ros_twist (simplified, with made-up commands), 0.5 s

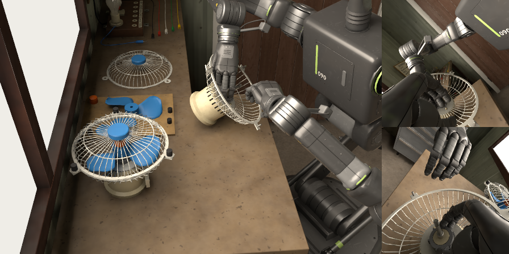R 386 -131 941, 4 -1 -100, 59 81 2, 35, tips 10 22 123, 23 70 125, 6 74 124, -10 43 56, -22 42 51. L 367 12 966, -9 -50 -86, 35 79 -50, 25, tips 15 -27 125, 21 -67 125, 5 -66 126, -12 -68 121, -27 -69 109. Base. Camera 997 760 1698, -37 -67 -64, -87 48 -1

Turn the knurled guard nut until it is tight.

right_twist: {linear: {x: 0.000, y: 0.000, z: 0.000}, angular: {x: 0.00, y: 0.00, z: 0.00}}
right_gripper: {position: 0.017}
right_thumb: {thumb_x: 0.005, thumb_y: -0.003, thumb_z: 0.003}
right_index: {index_x: -0.001, index_y: 0.000, index_z: 0.001}
right_middle: {middle_x: 0.000, middle_y: 0.000, middle_z: 0.000}
right_ring: {ring_x: 0.000, ring_y: 0.000, ring_z: 0.000}
right_little: {little_x: 0.000, little_y: 0.000, little_z: 0.000}
left_twist: {linear: {x: 0.000, y: 0.000, z: 0.000}, angular: {x: 0.00, y: 0.00, z: 0.00}}
left_gripper: {position: 0.025}
left_thumb: {thumb_x: 0.000, thumb_y: 0.000, thumb_z: 0.000}
left_index: {index_x: 0.000, index_y: 0.000, index_z: 0.000}
left_middle: {middle_x: 0.000, middle_y: 0.000, middle_z: 0.000}
left_ring: {ring_x: 0.000, ring_y: 0.000, ring_z: 0.000}
left_little: {little_x: 0.000, little_y: 0.000, little_z: 0.000}
cmd_vel: {linear: {x: 0.000, y: 0.000}, angular: {z: 0.000}}
